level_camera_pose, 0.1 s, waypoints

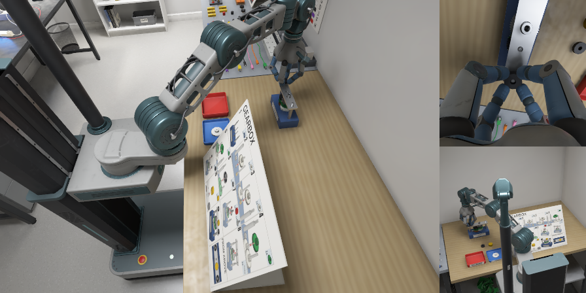R 221 573 755, 0 100 0, -89 0 45, 23, tips 0 -21 158, 22 0 157, 0 21 158, -21 0 157. Base. Camera 1553, -4 80 60, 100 5 0
R555643439500600500411500545023t500500500i500500500m500500500r500500500 B500500500

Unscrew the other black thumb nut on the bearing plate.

R555643439500600500400500500009t500512494i484500492m500483492r515500493 B501500499
